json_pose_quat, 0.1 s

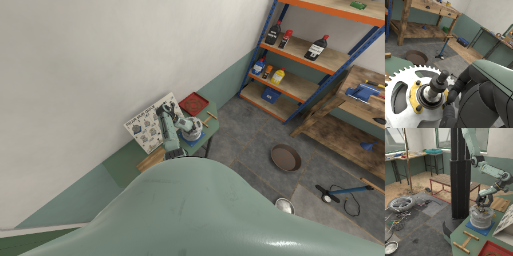R 618 -5 140, 10 -13 -99, -39 -92 8, 0, tips 22 42 128, 25 69 131, 8 53 82, -13 48 74. Base. Head -3 58. Camera 99 -4 992, 53 -3 -85, -5 -100 0
{"arm": {"position": [0.618, -0.005, 0.140], "rotation": [0.055, 0.977, -0.196, 0.063], "gripper": 0.000, "thumb": [0.022, 0.042, 0.128], "index": [0.025, 0.069, 0.131], "middle": [0.008, 0.053, 0.082], "ring": [-0.013, 0.048, 0.074]}, "base": [0.000, 0.000, 0.000], "head": [-0.055, 1.013]}

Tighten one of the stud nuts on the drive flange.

{"arm": {"position": [0.619, -0.003, 0.140], "rotation": [0.061, 0.949, -0.305, 0.056], "thumb": [0.023, 0.051, 0.124], "index": [0.026, 0.060, 0.126], "middle": [0.008, 0.053, 0.078], "ring": [-0.013, 0.049, 0.071]}}
